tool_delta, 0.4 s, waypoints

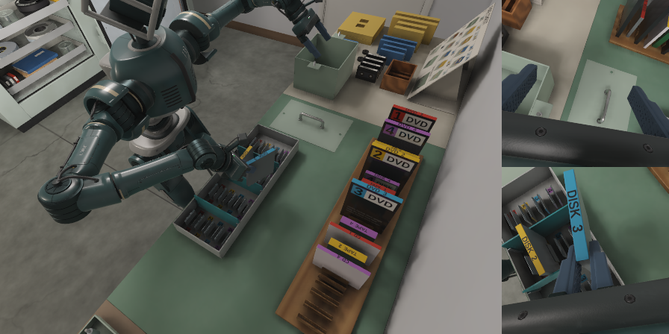R -52 707 537, 51 78 37, 60 -2 -80, 12. L 217 599 997, 63 71 -30, -43 0 -90, 110. Base. Camera 892, -6 79 61, 100 7 0

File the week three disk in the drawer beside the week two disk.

R517456512522499476488 L500500500
